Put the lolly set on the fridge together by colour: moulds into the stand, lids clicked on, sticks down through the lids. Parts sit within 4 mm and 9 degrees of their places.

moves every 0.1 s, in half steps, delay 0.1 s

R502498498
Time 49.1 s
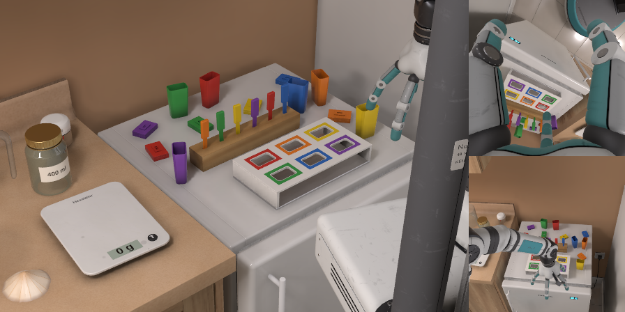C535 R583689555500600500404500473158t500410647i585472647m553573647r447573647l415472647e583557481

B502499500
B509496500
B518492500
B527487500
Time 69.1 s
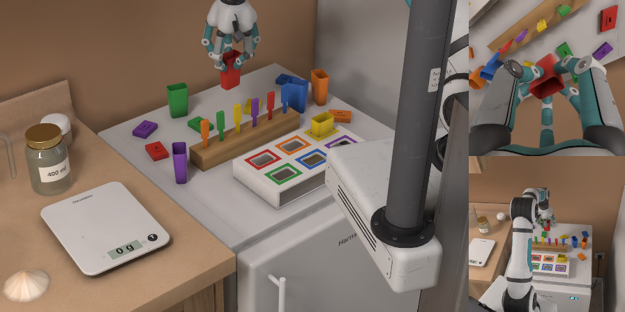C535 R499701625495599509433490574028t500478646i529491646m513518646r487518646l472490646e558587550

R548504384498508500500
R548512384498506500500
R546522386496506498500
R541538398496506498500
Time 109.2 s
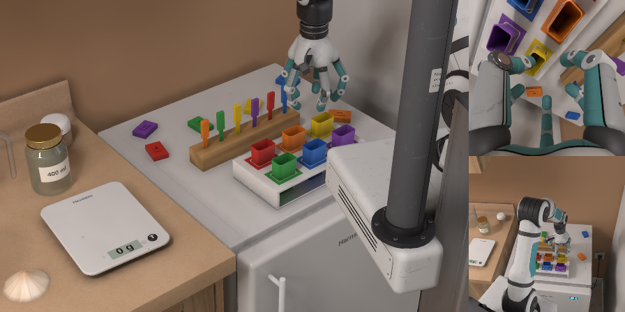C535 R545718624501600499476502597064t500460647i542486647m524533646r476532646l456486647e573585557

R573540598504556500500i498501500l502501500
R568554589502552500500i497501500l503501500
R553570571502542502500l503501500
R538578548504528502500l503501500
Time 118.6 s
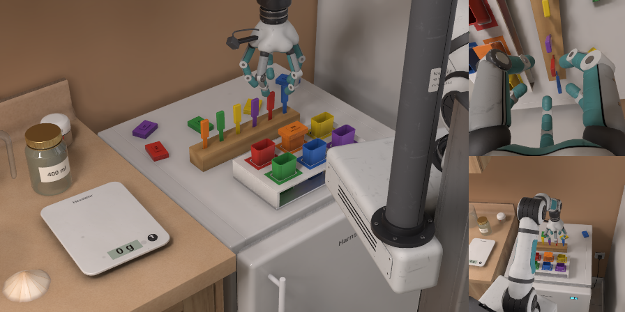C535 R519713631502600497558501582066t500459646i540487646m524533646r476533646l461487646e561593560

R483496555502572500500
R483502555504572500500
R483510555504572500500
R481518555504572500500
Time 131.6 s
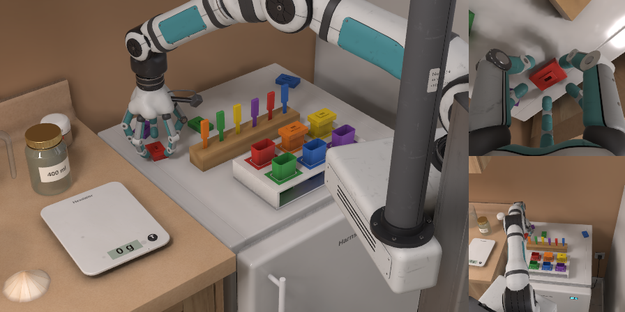C535 R454744612500600500410500456066t500459646i539488646m524533647r476534646l461488646e526634557

R502512498
hold
hold
hold
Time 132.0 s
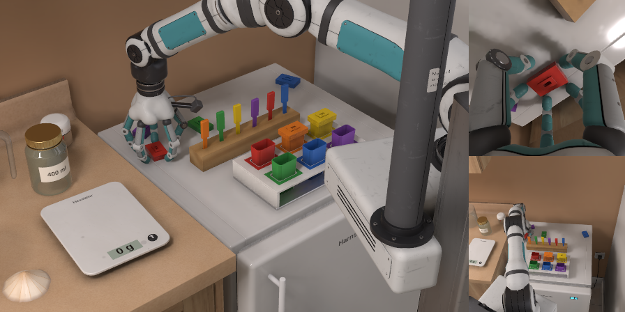C535 R454746612500600500410500456065t500459646i539488646m524533647r476534646l461488646e526635557

Ri499500500m499499500r500499500l501500500
Rt500504500i496501500m497496500r502496500l504501500
hold
Ri496501500m497496500r503497500l504501500
Rt500504500i496501500m497496500r503497500l504501500
Ri496501500m497496500r503497500l504501500
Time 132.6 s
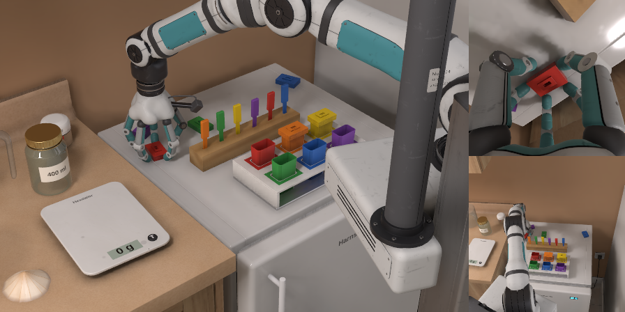C535 R454746612500600500410500456055t500464646i535489646m520528647r479530646l466489646e526635557

Rt500504500i495501500m497496500r502496500l505501500
Rt500504500i501500500m497496500r502496500l499500500
Ri501500500m497496500r502496501l499500500
Rt500504501m500500499r503497501
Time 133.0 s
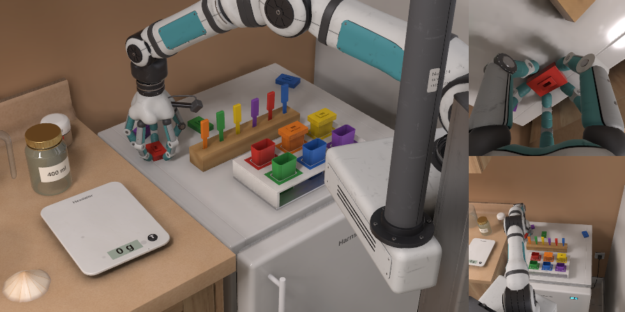C535 R454746612500600500410500456045t500469646i535489647m517524647r481525647l465489647e526635557

Rt500504501m501501500r503496500
Rt500504501r504495500
Rt500506500r504495500
Rt500502499i498500499m499499499r501498499l502500499
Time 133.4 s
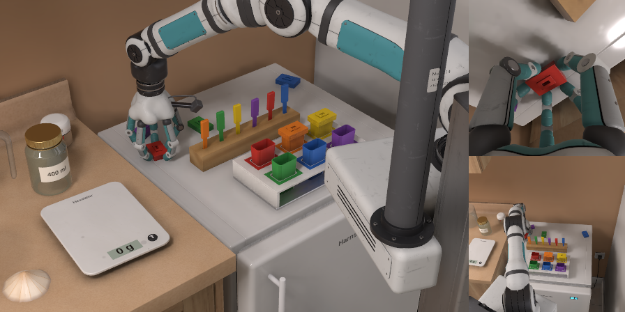C535 R454746612500600500410500456040t500473648i535489647m518525647r484522648l465489647e526635557

Rt500511495i484505494m491487494r509487492l516505494
Rt500520488i471509486m483477485r517476482l528509486
R502496498t500526484i464511479m480472479r521470475l535511480
R502490498m483475480r519471477
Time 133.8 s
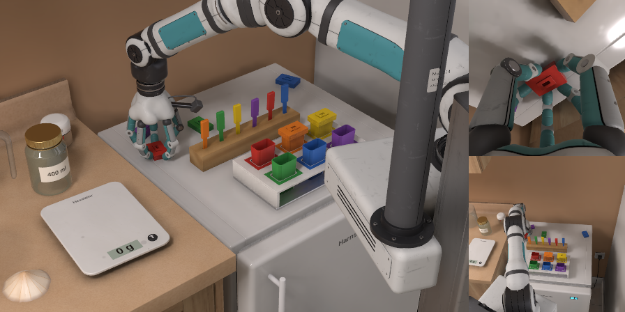C535 R454746612500600500410500456032t500475646i532491646m511520644r489520645l469491645e526635557

R504476498m487475483r514472480l534509481
R508440496500504500500m495475486r506472483
R516406493500510500500r505471483l534508480
R535390486500522502500m496474486r504471483
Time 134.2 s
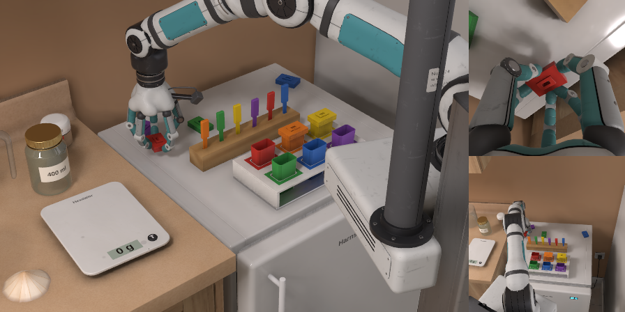C535 R455735612500600500409500459029t500475646i532491646m508520643r494520643l469491645e528625556

R555398479500534500500
R573414472500548500500m497474486r503470484l534509480
R586432464498558500500i464510479m498474486r502470484
R596452461498564498500m499473486l534510479
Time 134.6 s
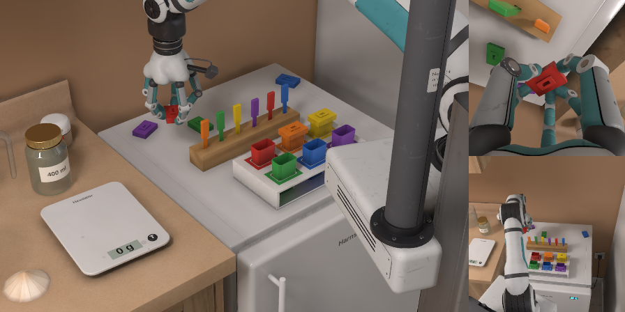C535 R470716606499600500400499491029t500474646i532491646m508520643r493520644l469490645e539602550

R600468459498566498500t500526484m500473486r501470483
R600482459498566498500
R598488461500566500500m501473486r500469483
R598494461500566500500
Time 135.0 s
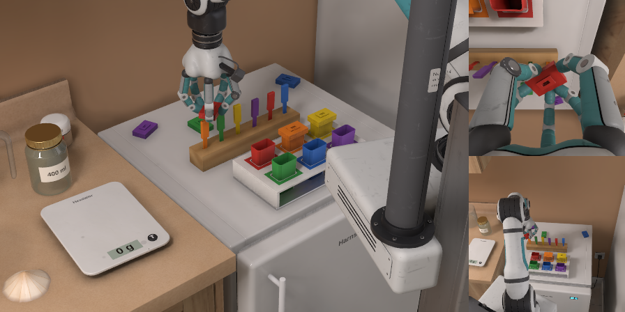C535 R490712598499600500408499539029t500474646i532490646m509519643r492519644l469490645e551586543

R598496461498564498500m502473487r499469484l535511479
R588504464498558498500m502473487r498469484
R574512470500548500500
R549518480500532500500i464512478m503473486r497469484l535511478
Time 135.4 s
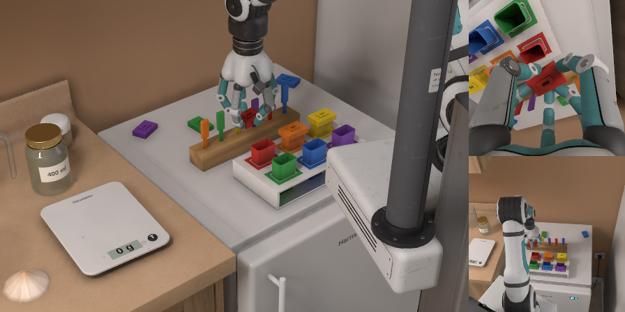C535 R509713590499600500433499574030t500474646i532490646m510519644r491519645l469490645e561579538

R527518489498518500500
R512512495498508498500
R506504496500502498500
hold
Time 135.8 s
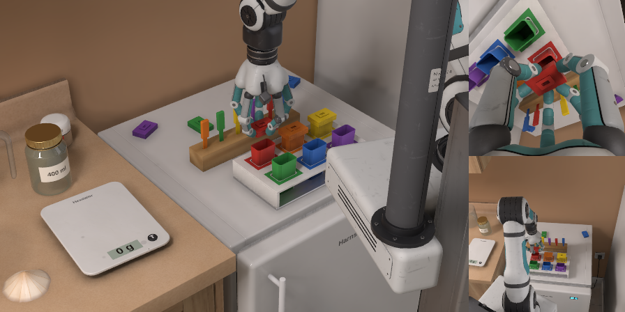C535 R512716589500600500439500579031t500474646i532490646m512519644r490519645l469490645e561579539

hold
R502512502490500500500m502472486r498469484
R502526506480500497500
R504534508474500497500
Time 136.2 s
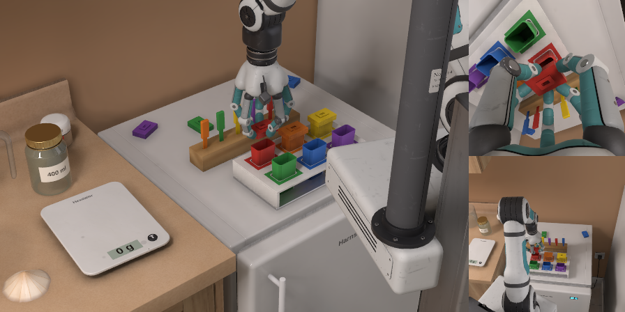C535 R512719589501600493439506579031t500474646i532490646m513519644r489519645l469490645e559582543

R504530506476500497500
R504522502486500497500
R502514498t500527483m499473486l535510479
R502506490
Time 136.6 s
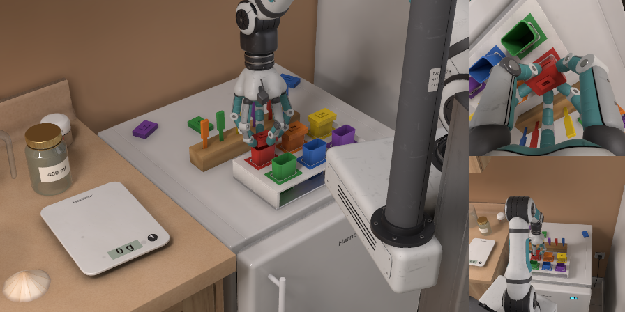C535 R512724590503598482440517578032t500474646i532490646m514519645r489519645l469490645e556587549

R501500486502500500500
R501500488514500501500
R502504492526500503500i463506479r499471485
R504504496522500503500i463503479m499475487r500472485l534511479
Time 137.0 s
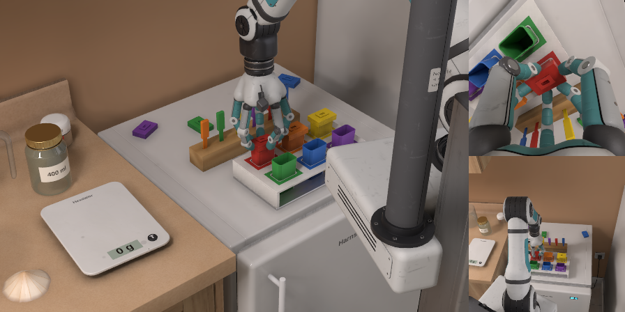C535 R512725588502600491440509579032t500473646i532495645m515518645r488518645l469489645e556585545

R504506500514500503500
R502512502i464502480
R502516500
R502520498i464502480m499476488r500473486l536512478
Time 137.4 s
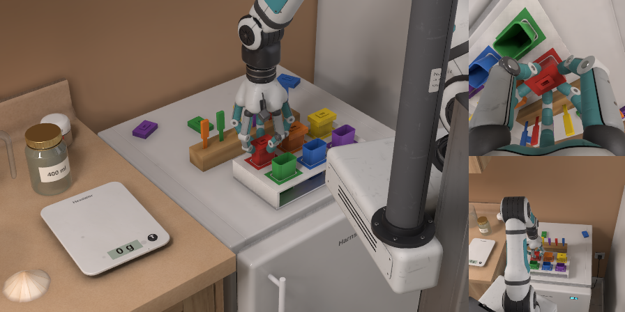C535 R512727589501600497440503580031t500472646i532493645m515517644r488517644l469492645e556584545

R504522496i464502480m499478489r499475488l536507478
R504522496t500528485i466508481m482478481r517476480l534508481
hold
R504522496
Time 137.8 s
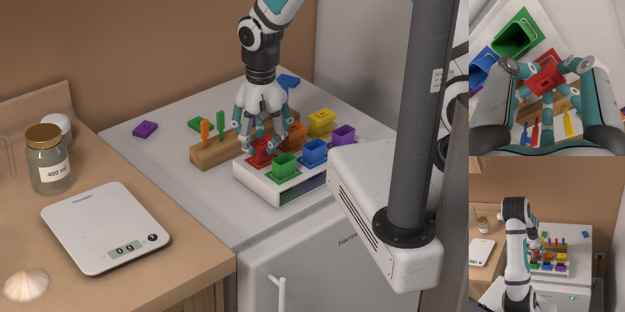C535 R512727589501600497440503580030t500472646i532494645m512518643r491518643l468493645e555585545

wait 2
R504510496t500514494i482504493m493488493r507486492l518504493
R504502496t500499500i499500500m500499500r500499500l501500500
R502500498i500499500m501500500r499500500l500499500
Rl500499500
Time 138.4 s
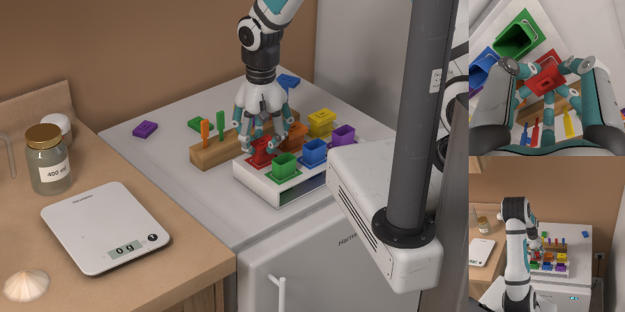C535 R512727589502600497439504580032t500471646i533494645m511519644r491519644l467493645e556585545

R504500498t500500499i500500499m500500499r500500499l500500499
R504496496t500499500
R504484496t500495500i504499500m503504500r497504500l496499500
R500468502500504500500t500490500i509495501m510511502r488512502l491496501
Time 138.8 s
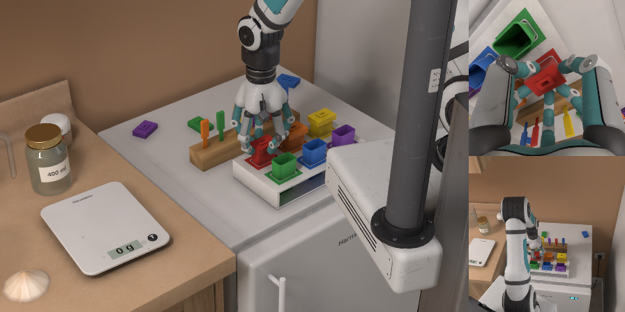C535 R512727589502600497439503580035t500469646i534493645m512520643r490520643l466492645e556584544

R483452527502524500500t500490500i510493501m511512502r486513502l490494501
R465446554502546500500i505495501m508509502r490509502l494496501
R454456572502560498500i501498501l499498501
R450472578502568498500i498500500m502502501r498501501
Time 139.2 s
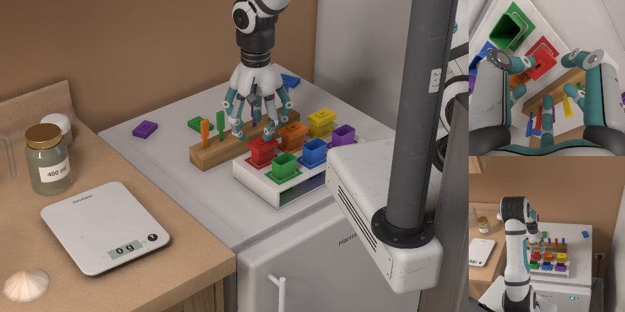C535 R507717596501600498459502591063t500459646i543487646m522532645r478532646l457487646e556584545

R448482580502570500500i497500500l503500500
R448486580502570502500
R448490580502570500500i498500500l503501500
R446496579504570500500
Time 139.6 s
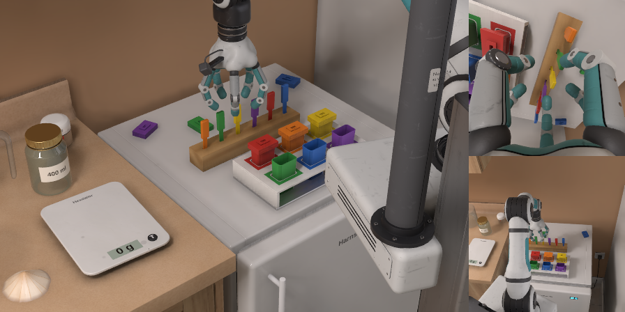C535 R495713614501600498510502599065t500459646i540487646m524533646r476533646l459487646e550594554

R446510579504568500500
R448528578502568502500
R454556572502564502500
R461580562504554502500
